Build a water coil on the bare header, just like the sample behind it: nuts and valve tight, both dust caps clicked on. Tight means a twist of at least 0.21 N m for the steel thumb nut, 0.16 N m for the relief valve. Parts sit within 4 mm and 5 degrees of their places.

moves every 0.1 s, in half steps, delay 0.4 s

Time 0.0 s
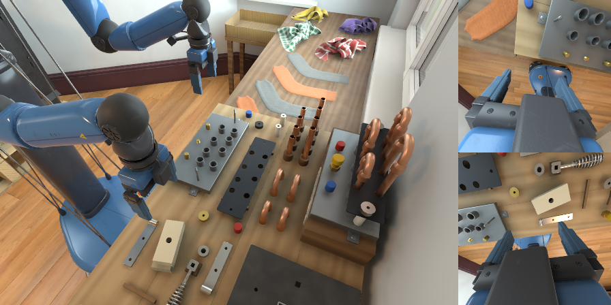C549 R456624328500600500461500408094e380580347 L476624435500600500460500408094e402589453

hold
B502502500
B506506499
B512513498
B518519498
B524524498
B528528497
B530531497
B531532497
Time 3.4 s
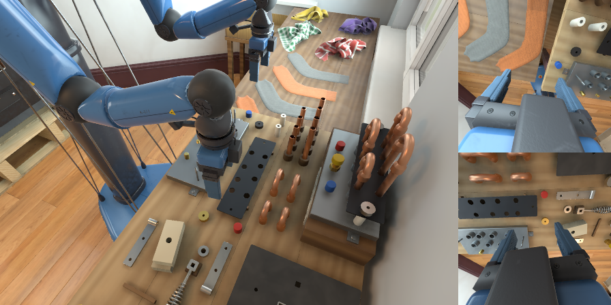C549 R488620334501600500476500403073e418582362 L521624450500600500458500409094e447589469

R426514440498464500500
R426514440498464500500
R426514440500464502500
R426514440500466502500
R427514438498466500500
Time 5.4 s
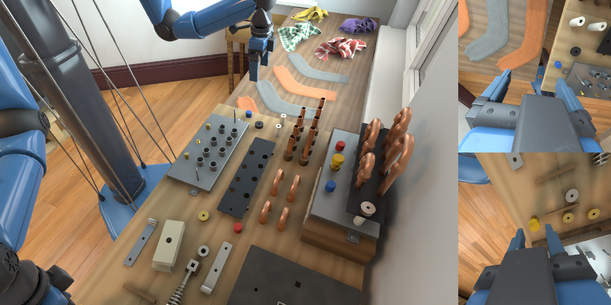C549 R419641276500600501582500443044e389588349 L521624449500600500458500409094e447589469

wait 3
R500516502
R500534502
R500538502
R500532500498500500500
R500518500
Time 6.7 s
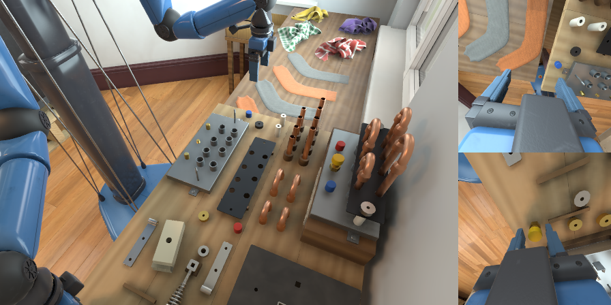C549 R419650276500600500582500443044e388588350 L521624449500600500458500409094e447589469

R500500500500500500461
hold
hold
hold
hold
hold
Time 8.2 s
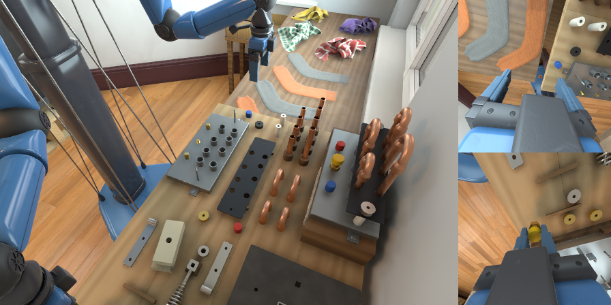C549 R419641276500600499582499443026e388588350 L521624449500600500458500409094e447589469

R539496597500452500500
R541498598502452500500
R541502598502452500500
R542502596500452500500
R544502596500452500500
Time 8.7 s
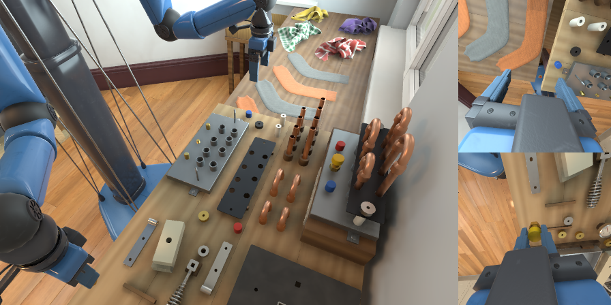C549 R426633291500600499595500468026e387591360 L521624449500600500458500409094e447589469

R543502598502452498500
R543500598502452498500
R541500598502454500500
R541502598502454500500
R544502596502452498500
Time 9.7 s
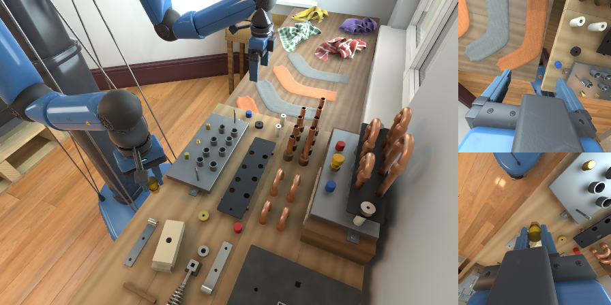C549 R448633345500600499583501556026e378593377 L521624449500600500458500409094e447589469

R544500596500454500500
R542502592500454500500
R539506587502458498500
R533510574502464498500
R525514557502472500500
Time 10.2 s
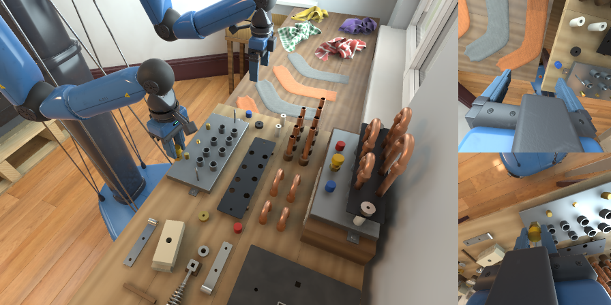C549 R459633372500600500550500587026e382593377 L521624449500600500458500409094e447589469

R515522533502482500500
R508528513502490498500
R503522505
R500510500500500500500
hold
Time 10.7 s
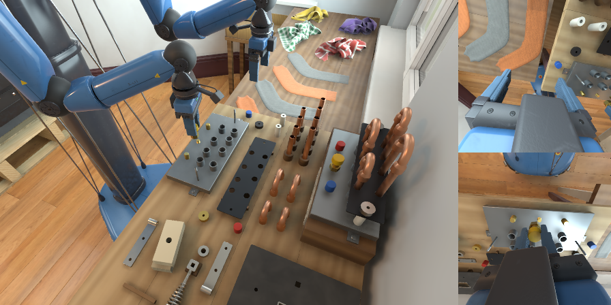C549 R469635393500600499516501599026e392592380 L521624450500600500458500409094e447589469

R500500500
hold
hold
hold
R498502500
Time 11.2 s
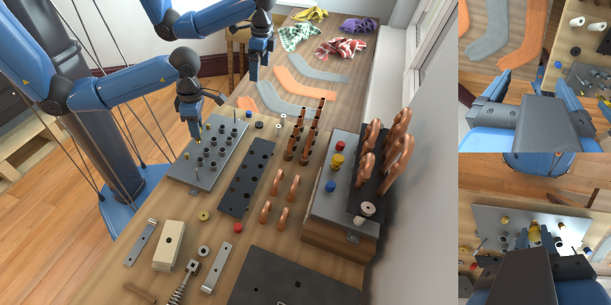C549 R470640395500600500511500599026e392592380 L521624449500600500458500409094e447589469

R496506499
R496516499
R498522500
R500514500
R500504500
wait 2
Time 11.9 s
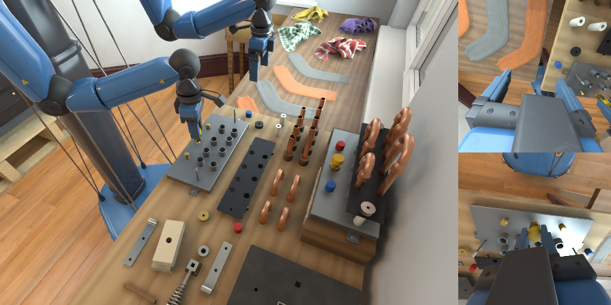C549 R469642395500600500511500599026e391592380 L521624449500600500458500409094e447589469

R500504500500546500500
R500504500500592500500
R500504500500606500500
R500504500500608500500
R500504500500608500500
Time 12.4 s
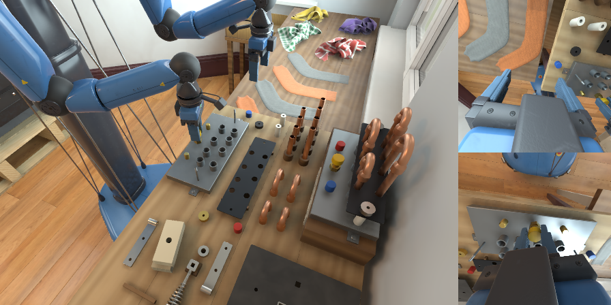C549 R469644395500600500516500599026e391592380 L521624449500600500458500409094e447589469

R500504500500610500500
R500504500498610500500
R500504500498608500500
R500504500500608500500
R498504500500610498500
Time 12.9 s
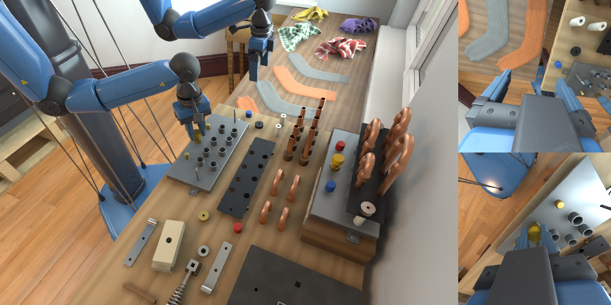C549 R469644395500600500592500540026e391592380 L521624449500600500458500409094e447589469

R498504500500610498500
R498504500500610500500
R498504502500610500500
R498504502500608500500
R498504502500608500500
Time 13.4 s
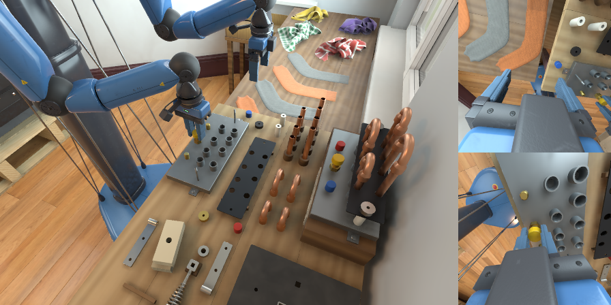C549 R469644395500600500581499442027e391592380 L521624450500600500458500409094e447589469

R498504502500610500500
R498502502500610500500
R498502502500608500500
R500502502500608500500
R500502502500608500500
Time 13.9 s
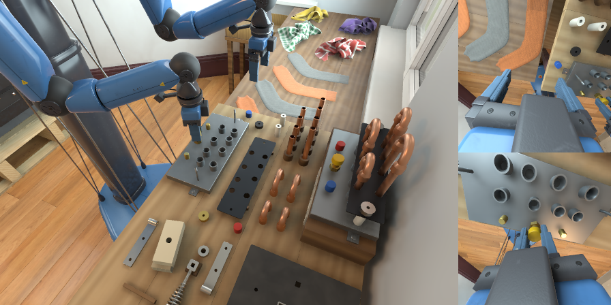C549 R469644395500600500492500400026e391592380 L521624449500600500458500409094e447589469

R500502502500610500500
R500502502500610500500
R500502502500610500500
R500502502500608500500
R500502502500608500500
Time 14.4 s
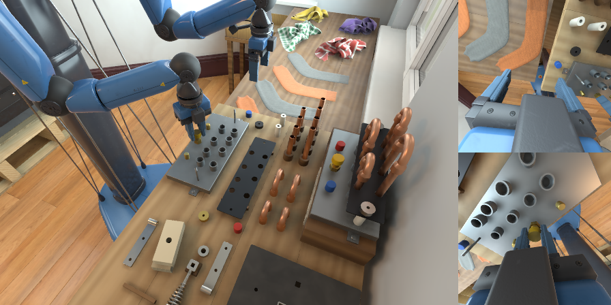C549 R469644395500600500411500455026e391592380 L521624449500600500458500409094e447589469

R500502502500610500500
R500502502500610500500
R500502502500602500500
R500502502500564500500
hold
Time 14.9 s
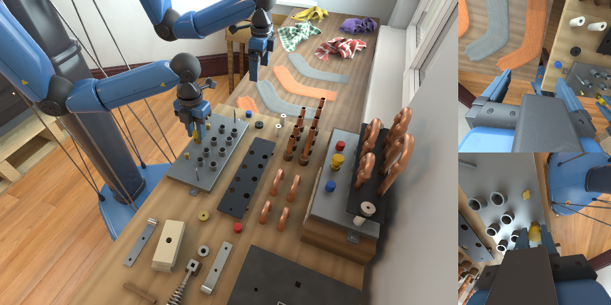C549 R469644395500600500416500554026e391592380 L521624449500600500458500409094e447589469

R500502502500504500500
hold
R502502502500500500514
R502502502500500500509
hold
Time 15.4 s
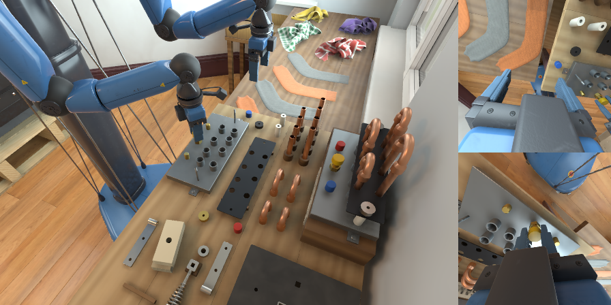C549 R469644395500600500460500592026e391592380 L521624449500600500458500409094e447589469

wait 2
R500502500
R498500500498494500500
R498500500500456500500
R500498500500418500500
R500498500500402500500
R500498500500398500500
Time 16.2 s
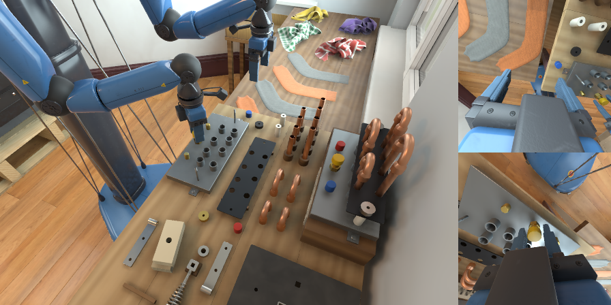C549 R469644395500600500460500592035e391592380 L521624450500600500458500409094e447589469

R500500500500396500500
R500500500500396500500
R500500500500398502500
R500498500500398502500
R500498500500396500500
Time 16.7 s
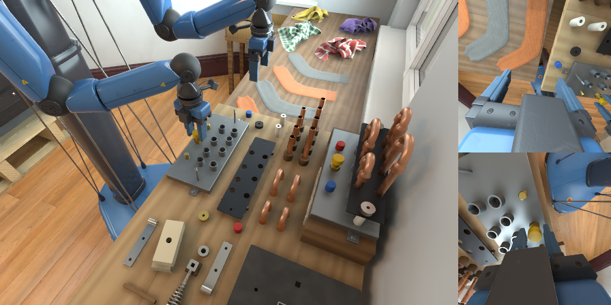C549 R469644395500600500410500543035e391592380 L521624449500600500458500409094e447589469

R498500500500396500500
R498500500500398500500
R500498500500398500500
R500498500500398502500
R500500500500398502500
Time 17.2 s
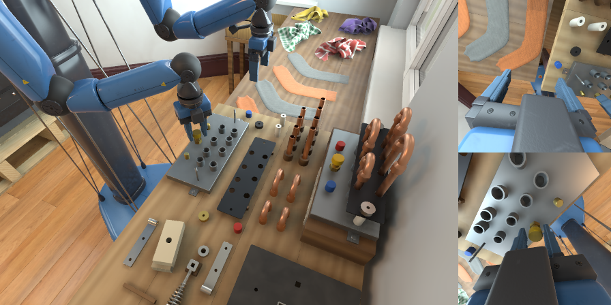C549 R469644395500600499414500448035e391592380 L521624449500600500458500409094e447589469

R500500500500398500500
R500500500500396500500
R500498500500396500500
R500498500500398500500
R500500500500398500500
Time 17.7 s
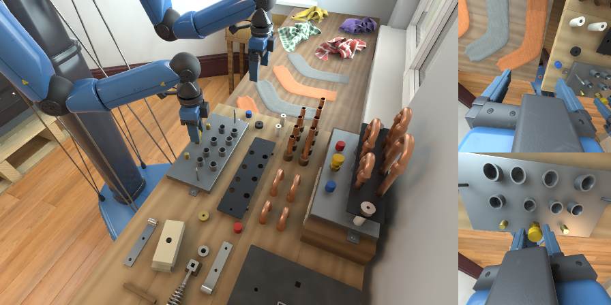C549 R469644395500600499495499400035e391592380 L521624449500600500458500409094e447589469

R500500500500398500500
R500498500500398502500
R500498500500396500500
R500500500500396500500
R498500500500406500500
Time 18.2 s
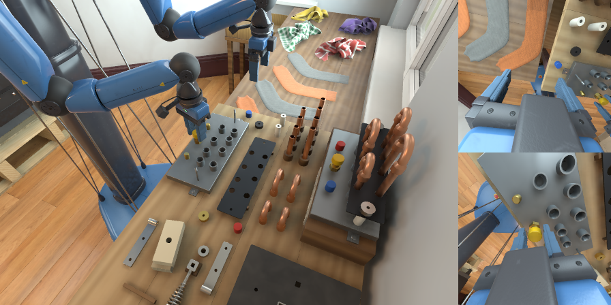C549 R469644395501600500580499440035e391592380 L521624449500600500458500409094e447589469

R500498500500442500500
R500500500500480500500
hold
R498500500500500500464
hold
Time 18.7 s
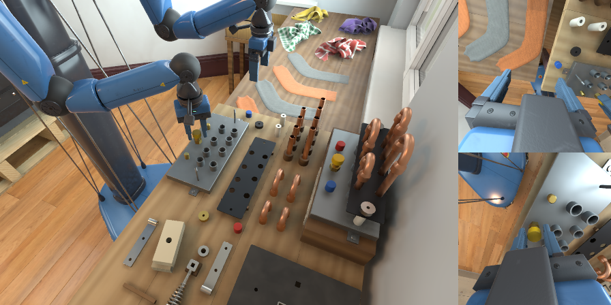C549 R469644395500600500595500532035e391592380 L521624449500600500458500409094e447589469

hold
hold
hold
hold
R502498502500508500500
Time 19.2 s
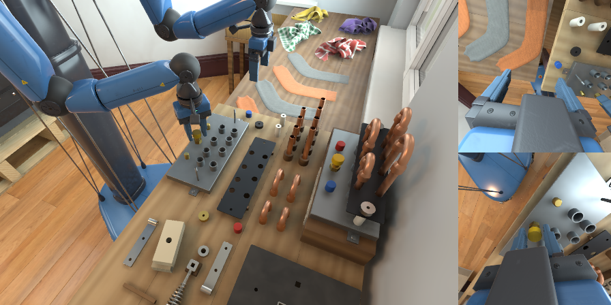C549 R469644395500600500592500540035e391592380 L521624449500600500458500409094e447589469

R502498502500544500500
R500498500500582500500
R500498500500600500500
R500498500498602500500
R500498500498602500500
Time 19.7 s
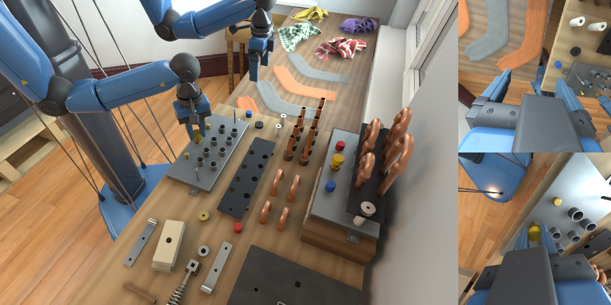C549 R469644395500600500594500534026e391592380 L521624449500600500458500409094e447589469

R500498500500602498500
R500498500500602498500
R500498500500604500500
R500498502500604500500
R500498502498604498500
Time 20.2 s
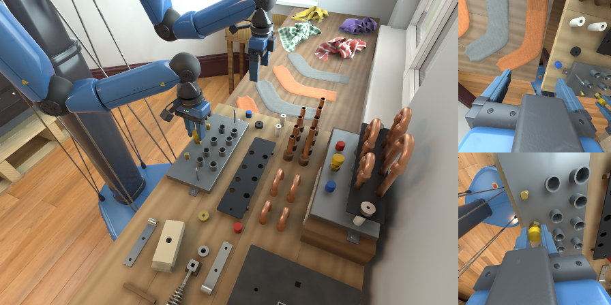C549 R469644395500600499583500444026e391592380 L521624449500600500458500409094e447589469

R500498500498602500500
R500498500500602500500
R500498502500604500500
R500498502498602500500
R500498502498602500500
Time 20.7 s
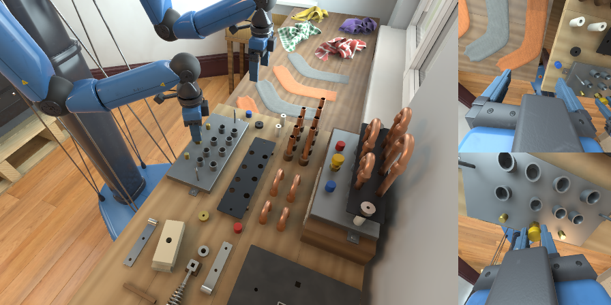C549 R469644395500600500499500400026e391592380 L521624449500600500458500409094e447589469

R500498502500602500500
R500498502500604500500
R500498502500604500500
R500498502500602500500
R500498502500602500500
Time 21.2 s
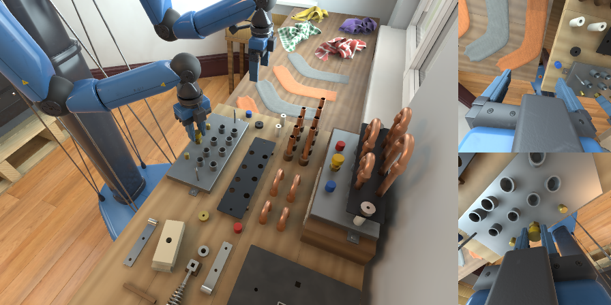C549 R469644395500600500416499445026e391592380 L521624449500600500458500409094e447589469

R500498502498604500500
R500498502498604500500
R500498502500602498500
R502498502500594498500
R502498502500560498500
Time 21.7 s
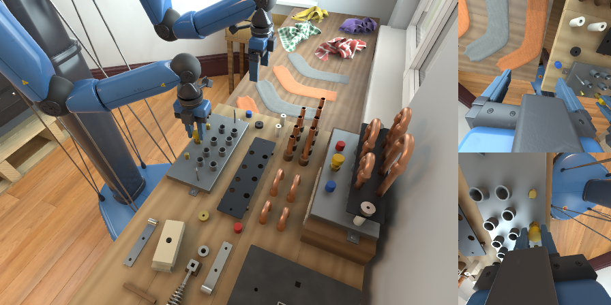C549 R469644395499600500408499539026e391592380 L521624449500600500458500409094e447589469

hold
hold
R502498502500500500500
hold
R500498502500500498515
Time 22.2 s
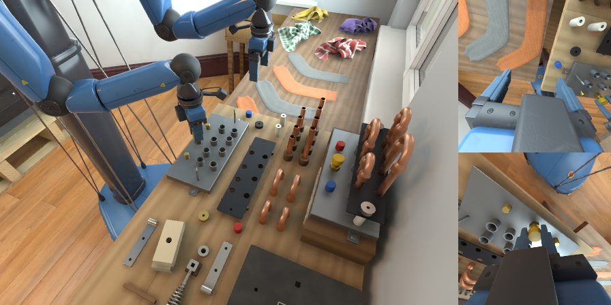C549 R469644395500600500460500592026e391592380 L521624449500600500458500409094e447589469

R500498502500498498509
R502498502500498500500
hold
hold
hold
R498500500500492500500
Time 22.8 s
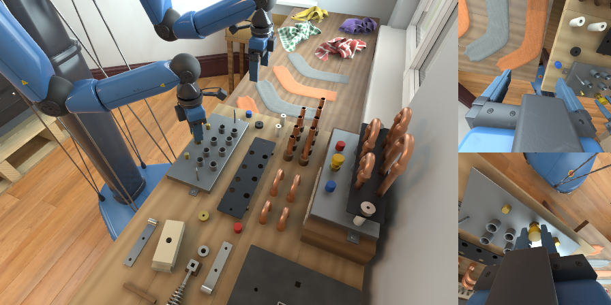C549 R469644395500600500460500592026e391592380 L521624449500600500458500409094e447589469

R498500498500456500500
R498500498500418500500
R500500500500400500500
R500500500500398500500
R500500500500398500500
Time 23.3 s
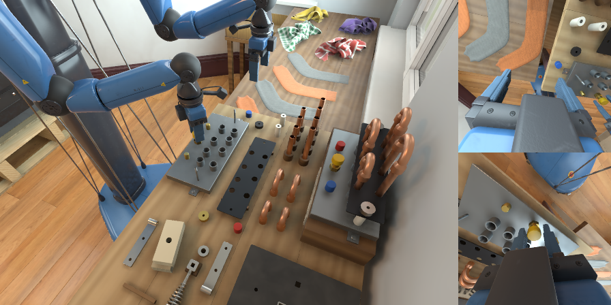C549 R469644395500600500454500589035e391592380 L521624450500600500458500409094e447589469

R500500500500396500500
R500500500500396500500
R498500500500398500500
R498500500500398502500
R500498500500398502500
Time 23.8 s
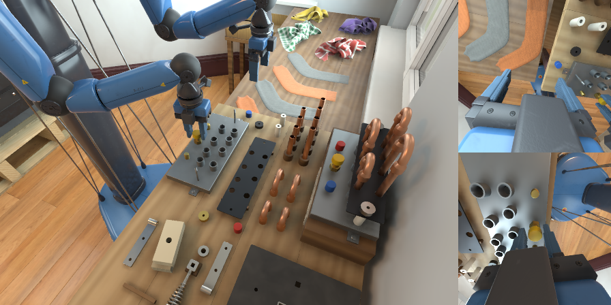C549 R469644395500600500401500515035e391592380 L521624449500600500458500409094e447589469

R500498500500398500500
R500500500500396500500
R500500500500396500500
R500498500500398500500
R500500500500398500500
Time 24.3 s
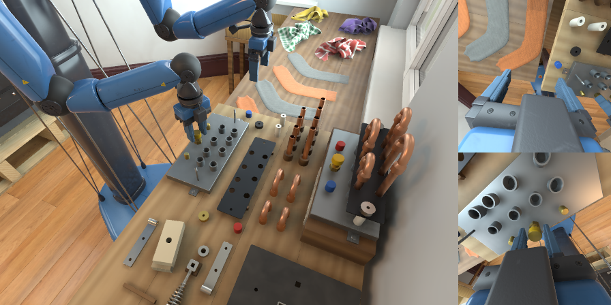C549 R469644395500600500433499426035e391592380 L521624449500600500458500409094e447589469

R500500500500398500500
R500500500500398500500
R500500500500396500500
R500500500500396500500
R500498500500398500500
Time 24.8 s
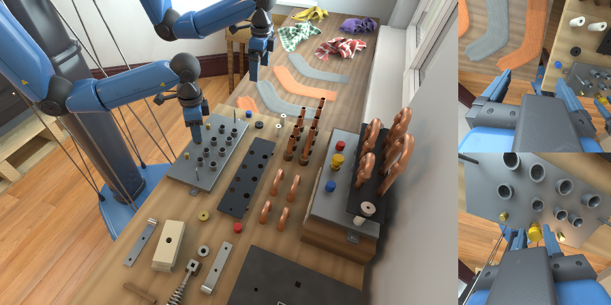C549 R469644395500600500524500403035e391592380 L521624449500600500458500409094e447589469

R500498502500398500500
R500500502498398500500
R500500500498396500500
R498500500500404500500
R500500500500442500500
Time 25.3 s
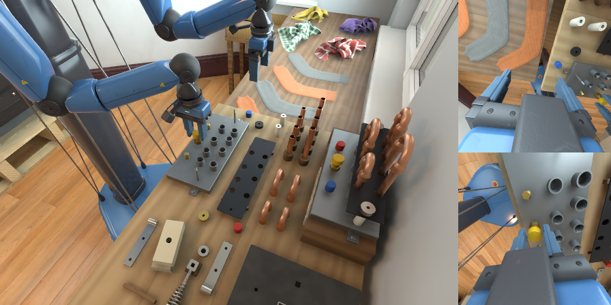C549 R469644395500600500594500466035e391592380 L521624449500600500458500409094e447589469

R500500500500480500500
R500498500
R500498500500500500464
hold
hold
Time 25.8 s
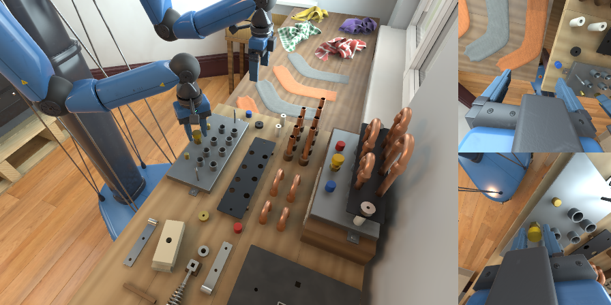C549 R469644395501600500592499540035e391592380 L521624449500600500458500409094e447589469

hold
R502500500500508500500
R502500500500544500500
R500500500500582500500
R500500500500600500500
R500500500500604500500
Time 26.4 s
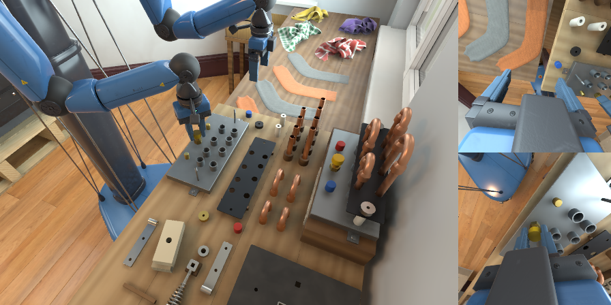C549 R469644395500600500592500540027e391592380 L521624449500600500458500409094e447589469

R500500500500602498500
R500500500500602498500
R500500500500604500500
R500500500500604500500
R500500500498602500500
